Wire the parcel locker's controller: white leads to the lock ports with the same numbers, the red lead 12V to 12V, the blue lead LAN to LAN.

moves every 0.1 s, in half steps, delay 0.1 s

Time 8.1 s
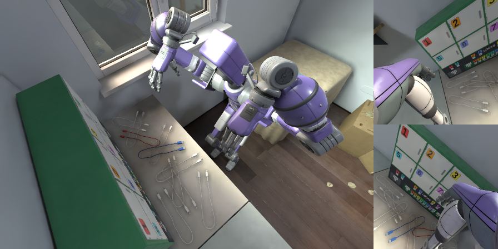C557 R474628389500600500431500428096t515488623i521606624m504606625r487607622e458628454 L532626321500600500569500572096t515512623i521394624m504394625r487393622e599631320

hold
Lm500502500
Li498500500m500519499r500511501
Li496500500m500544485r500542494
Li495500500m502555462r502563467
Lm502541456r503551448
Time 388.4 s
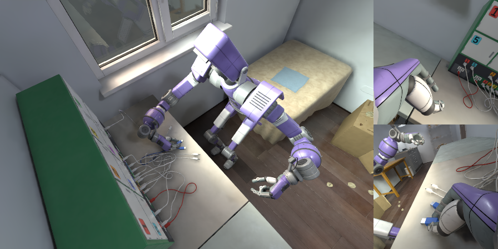C557 R471747378568565535546500411003t515533625i516558626m506544573r490541565e459721446 L564710302421554528533500594012t515473624i515434626m507457574r490460566e641723369

Rt501514496i502486495m500500497r500500497
Rm500500497
Ri502485495m500500497r500501497
Rm500500497r500501497
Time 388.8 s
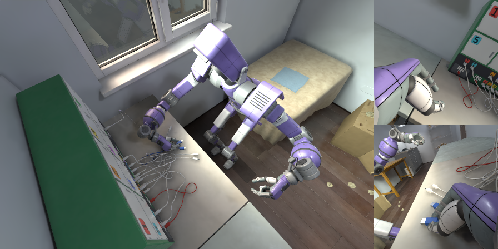C557 R471747378568565535546500411003t515533625i516558626m506544569r490541561e459721446 L564710302421554528533500594012t515473624i515434626m507457574r490460566e641723369

hold
Rt501510497i502489497m500500497r500501497
R500498500t500509497i501491497m500500497
R500486500r500501499
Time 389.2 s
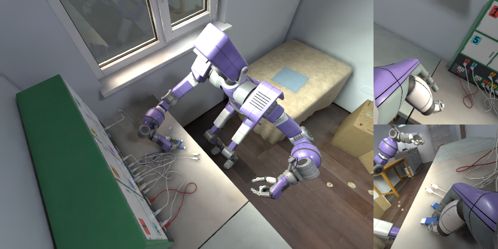C557 R471747378568565535546500411003t515533625i516558626m506544566r490542557e459721446 L564710302421554528533500594012t515473624i515434626m507457574r490460566e641723369

R497474499500502500500i502490497r500500501
R491470500501510502500t501510498m500500501
R487472500504522503500
R483476502505530504500
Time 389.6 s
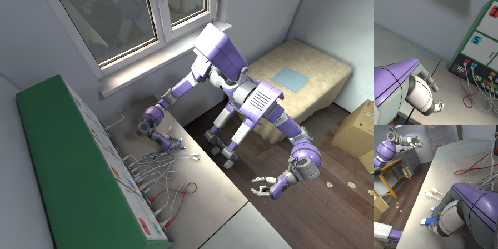C557 R469742377570565530538502408004t515532625i516558626m506544565r490542558e458720449 L564710302421554528533500594012t515473624i515434626m507457574r490460566e641723369

R480478501505534506500
R479480502505538506500
R479484502505538504500
R479488502505538504500
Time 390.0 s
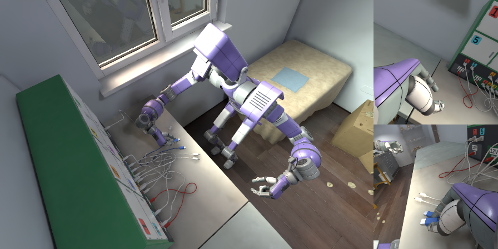C557 R465738377573567514513506401004t515532625i516558626m506544565r490542558e457720459 L564710302421554528533500594012t515473624i515434626m507457574r490460566e641723369

R479488499507538505500
R480488501507538505500
R480490501506538504500
R482492500506538504500
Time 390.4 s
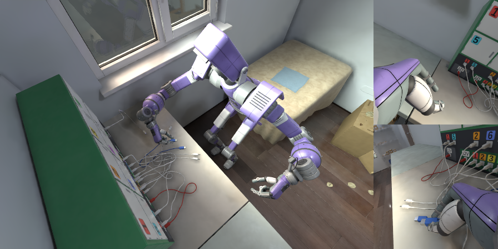C557 R461735376572570497485511402004t515532625i516558626m506544565r490542558e457719468 L564710302421554528533500594012t515473624i515434626m507457574r490460566e641723369

R482492500508538503500e498488539
R483490502508538503500
R483492502508538503500
R482492500507538501500
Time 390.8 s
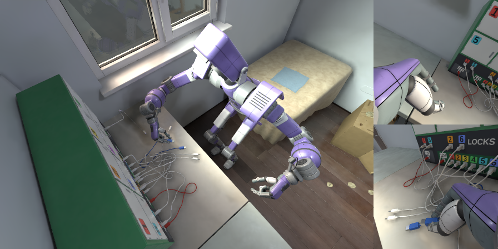C557 R457734376567572482458516410004t515532625i516558626m506544565r490542558e457717475 L564710302421554528533500594012t515473624i515434626m507457574r490460566e641723369

R482492500507538501500
R483494502507536501500
R483494502509538500500
R482494500509538500500
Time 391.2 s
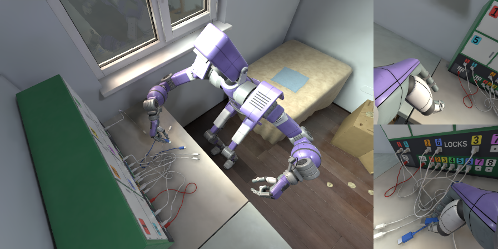C557 R454732376561573470438520424004t515532625i516558626m506544565r490542558e457716479 L564710302421554528533500594012t515473624i515434626m507457574r490460566e641723369

R482494500508538498500
R483494502508538498500
R481494503508538498500
R481494503508538498500
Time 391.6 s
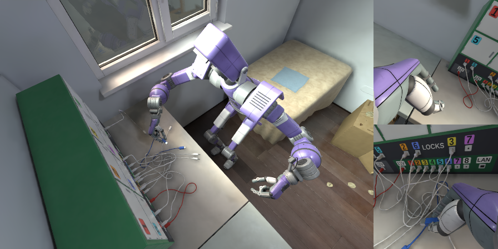C557 R449731376550575457418525448004t515532625i516558626m506544565r490542558e457715480 L564710302421554528533500594012t515473624i515434626m507457574r490460566e641723369

R481496503509538495500
R481496503509538495500
R479494502507538496500
R475494504506536495500
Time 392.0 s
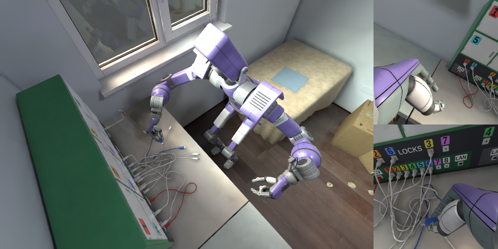C557 R445730376541576450409529471004t515532625i516558626m506544565r490542558e456715478 L564710302421554528533500594012t515473624i515434626m507457574r490460566e641723369

R472496507506536495500
R464496509504536495500
R453494513504536498500
R432496525499534503500
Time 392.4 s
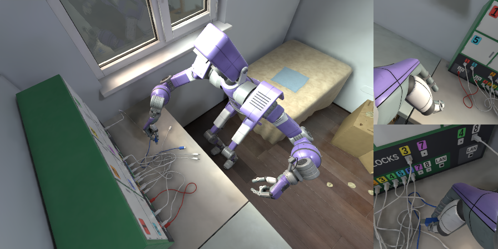C557 R437729377529577443406533497004t515532625i516558626m506544565r490542558e456716474 L564710302421554528533500594012t515473624i515434626m507457574r490460566e641723369

R415500536496534509500
R415502541493534513500e503492532
R423504539492534515500
R430504538492534515500
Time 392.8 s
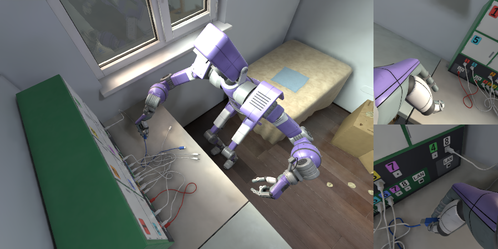C557 R420729384509576436406528519004t515532625i516558626m506544565r490542558e456715477 L564710302421554528533500594012t515473624i515434626m507457574r490460566e641723369

R435506535494536514500t501511497
R439506533497536515500t501510497
R440504533497536517500t501511497
R441504534499536516500t501510497e502506495
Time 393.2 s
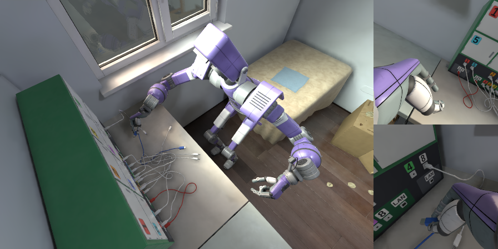C557 R405730391484573433411519542003t515533625i516558627m506544565r490542558e457716480 L564710302421554528533500594012t515473624i515434626m507457574r490460566e641723369

R441506534499536516500i501490497e500504491
R439506535499536516500e500506487
R436508537501536515500e500508482
R431512533501536515500i502489496e497508472
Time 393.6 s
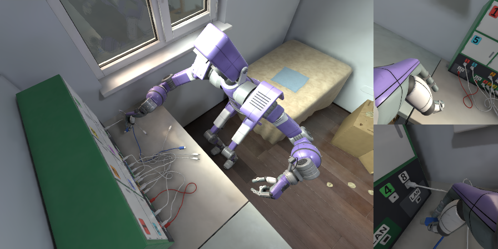C557 R389731400457569442426509566003t515533625i516558627m506544565r490542558e457717478 L564710302421554528533500594012t515473624i515434626m507457574r490460566e641723369

R424518523503534514500i501490497
R428528503505530513500t501511497i502489496m500500499
R437534483504524512500t501513497i502487496r500500499
R456530475501514506500t501514496i503486495m500500498
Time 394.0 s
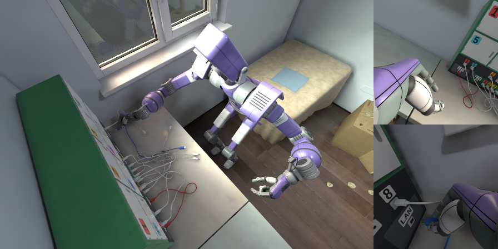C557 R374736402439565455441501581003t515533625i516558626m506544565r490542558e457719466 L564710302421554528533500594012t515473624i515434626m507457574r490460566e641723369

R471522479t501516495i502485494
R486512489t501517495i502483494r500501499
R495504496501500502500t500513496i501487496m500501499
R500500500t500510497i501490497
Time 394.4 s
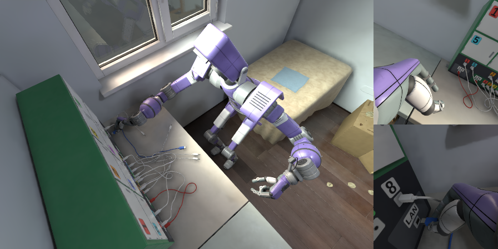C557 R370739399437564456443501582003t515533625i516558626m506544563r490543556e456719461 L564710302421554528533500594012t515473624i515434626m507457574r490460566e641723369

Rm500500501r500499501
R500500500
R498498496502502499500i502490497m500499502
R495498494504502498500
R493498495
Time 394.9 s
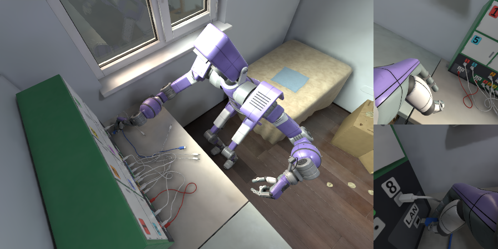C557 R370739399437564457444500583003t515533625i516558626m506545564r490542557e456719460 L564710302421554528533500594012t515473624i515434626m507457574r490460566e641723369

R494498496
R495498496
R495500496
R495502496
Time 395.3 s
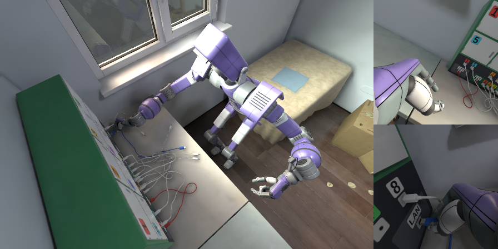C557 R368739398437565458444499583003t515533625i516558627m506544565r490542557e456718458 L564710302421554528533500594012t515473624i515434626m507457574r490460566e641723369

R495500496
R495500496
R495500496
R496500497
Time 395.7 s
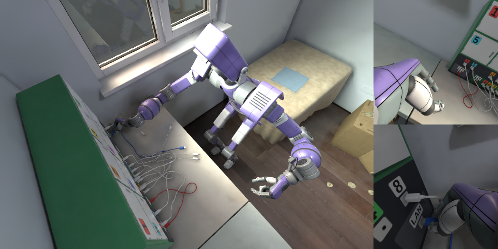C557 R367739397437565458444499583003t515533625i516558627m506544565r490542557e456718456 L564710302421554528533500594012t515473624i515434626m507457574r490460566e641723369

Rt501512497i502488496
Rt501513496i502487495m500501499
Rt501514496i502485495r500501499
Rt502519494i503481493
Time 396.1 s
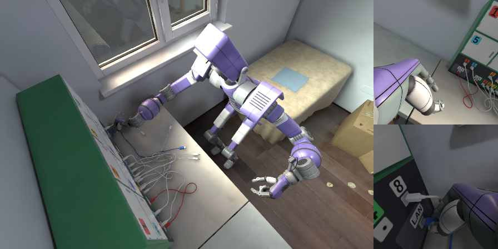C557 R367739397437565458444499583003t515533625i516558626m506545564r490542557e456718456 L564710302421554528533500594012t515473624i515434626m507457574r490460566e641723369

R497498495t503529489i505472487
R496498493t504536484i506464481
R495500491t504535483i506464480
R495502489t505535483m500500499
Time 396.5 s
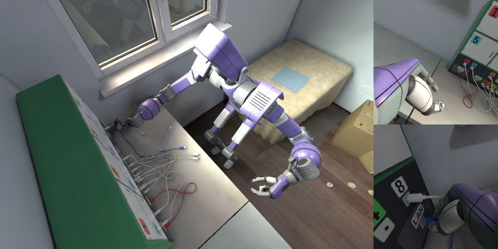C557 R367739397437565458444499583002t514535625i516558626m506545564r489543556e456718456 L564710302421554528533500594012t515473624i515434626m507457574r490460566e641723369

R495502489
R495500489
R494500488
R491502487
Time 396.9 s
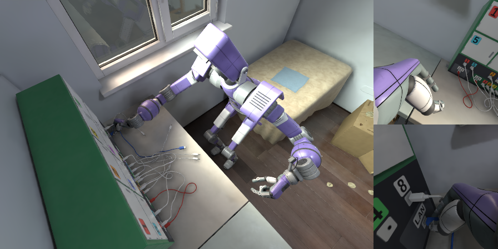C557 R366739396437565458444499583001t514535624i516558626m506545563r490543556e455717454 L564710302421554528533500594012t515473624i515434626m507457574r490460566e641723369

R491502487
R493502486
R494502488
hold
